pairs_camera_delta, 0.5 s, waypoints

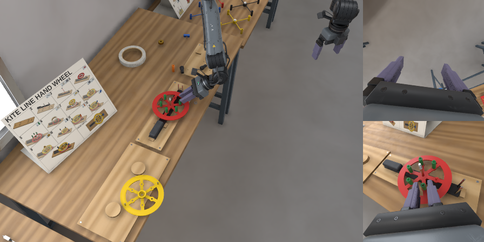R 8 -107 1584, -78 46 43, -14 -79 59, 21. L 600 -284 1415, 1 59 81, 94 -28 20, 94. Base. Camera 2097, 0 -59 -81

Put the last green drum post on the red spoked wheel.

R: position x=+24 y=-74 z=+10 rotation rx=+2.8 ry=-2.0 rz=-17.2 grip=+24 | L: position x=-1 y=+0 z=+0 | base forward=+0 left=+0 turn_left=+0.0
